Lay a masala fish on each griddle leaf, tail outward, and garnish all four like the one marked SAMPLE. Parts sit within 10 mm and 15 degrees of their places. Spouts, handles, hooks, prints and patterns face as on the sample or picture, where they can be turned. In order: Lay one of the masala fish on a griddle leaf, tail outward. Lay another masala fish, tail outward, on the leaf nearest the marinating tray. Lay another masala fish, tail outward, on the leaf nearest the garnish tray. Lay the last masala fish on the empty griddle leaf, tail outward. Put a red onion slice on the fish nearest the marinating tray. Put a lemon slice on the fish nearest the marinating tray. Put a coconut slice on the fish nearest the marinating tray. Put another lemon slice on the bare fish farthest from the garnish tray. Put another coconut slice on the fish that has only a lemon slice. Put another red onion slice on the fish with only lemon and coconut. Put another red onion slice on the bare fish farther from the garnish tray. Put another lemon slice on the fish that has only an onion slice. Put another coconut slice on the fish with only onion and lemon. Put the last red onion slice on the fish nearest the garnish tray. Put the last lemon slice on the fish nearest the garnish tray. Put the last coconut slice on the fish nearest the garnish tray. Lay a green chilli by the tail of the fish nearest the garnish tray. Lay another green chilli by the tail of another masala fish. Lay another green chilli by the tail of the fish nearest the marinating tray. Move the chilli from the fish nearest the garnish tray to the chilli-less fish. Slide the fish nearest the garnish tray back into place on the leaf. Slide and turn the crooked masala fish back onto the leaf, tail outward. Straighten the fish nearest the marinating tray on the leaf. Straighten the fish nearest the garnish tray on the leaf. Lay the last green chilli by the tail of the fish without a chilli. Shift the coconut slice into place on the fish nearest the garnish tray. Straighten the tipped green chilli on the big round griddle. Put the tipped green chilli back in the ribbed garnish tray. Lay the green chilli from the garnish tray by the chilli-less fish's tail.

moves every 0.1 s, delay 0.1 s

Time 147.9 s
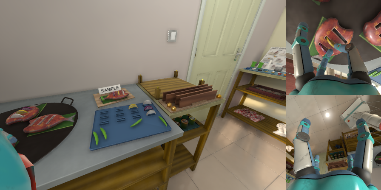C527 R610475205500600499423500564126t500427623i572500623m500572623r428500623e614443137 L385564301500600500481500598013t500514623i580500620m500487623r420500620e373510230 E540527

L546491520499499500500t500502501i511500493r487500491
L553496523500498500500i511500492r490500492
L556498524t500501500r493500495e497511550
L557499524500499500500i505500495e490495562
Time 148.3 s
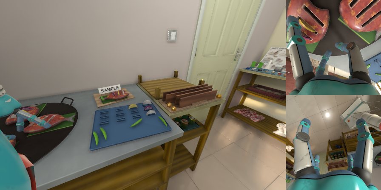C527 R610475205500600499423500564126t500427623i572500623m500572623r428500623e614443136 L404562309500600500479500598018t500516623i592500612m500484623r407500611e374516241 E540527

L556499523i503500497r498500498e494492567
L556499523500498499500e505497568
L556499523e515500568
L556498523500498500500r499500499e523502567
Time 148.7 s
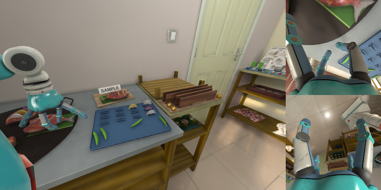C527 R610475205500600499423500564126t500427623i572500623m500572623r428500623e614443136 L429562319500600500478500598019t500516623i596500609m500484623r405500609e372514270 E540527

L555498523500498500500e532505561
L556499523500498499500e537503556
L557498523e542503552
L556498523500499499500e546504546
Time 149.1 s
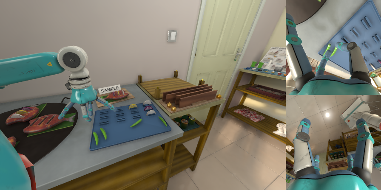C527 R610476205500600499423500564126t500427623i572500623m500572623r428500623e613443136 L457563330500600500476500597019t500516623i596500609m500484623r404500608e391516304 E540527

L556498523500498499500e548500542
L556498523e551501535
L556498523500499499500
L556498523500499499500
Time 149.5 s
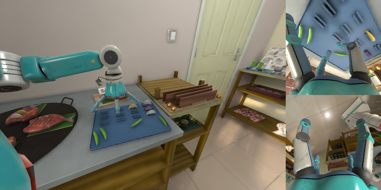C527 R610475205500600499423500564126t500427623i572500623m500572623r428500623e613443136 L479562339500600499474500596019t500516623i596500609m500484623r404500608e407516317 E540527

L555498522
L554499522501499500500
L548502519501498500500
L538505515
